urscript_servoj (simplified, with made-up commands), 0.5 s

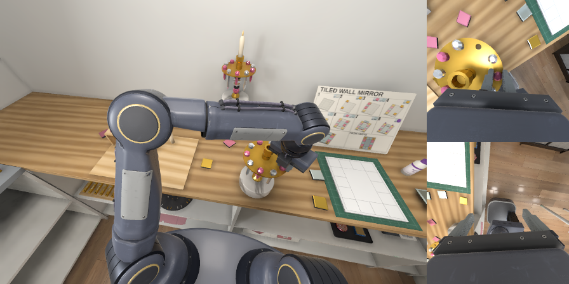R joints -3 -32 -27 87 -35 110 41, 117 -485 1192, 0 0 -100, -98 -21 0, 110. L joints -39 42 31 82 -37 70 38, 356 -184 1068, 19 -17 -97, -65 -76 1, 19. Torso joints 493. Base. Head 8 49. Camera 48 9 1504, 65 9 -75, 14 -99 0
right: servoj([-0.0516, -0.5586, -0.4634, 1.5265, -0.6086, 1.9188, 0.7214])
right: rq_move(0)
left: servoj([-0.6775, 0.7332, 0.5420, 1.4289, -0.6487, 1.2162, 0.6570])
left: rq_move(210)
set_torso([0.493])
set_base([0.000, 0.000, 0.0000])
set_head([0.1408, 0.8546])

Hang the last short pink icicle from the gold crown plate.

left: servoj([-0.6811, 0.7242, 0.5478, 1.4034, -0.6361, 1.2481, 0.6442])
left: rq_move(175)
set_base([0.000, 0.000, 0.0001])
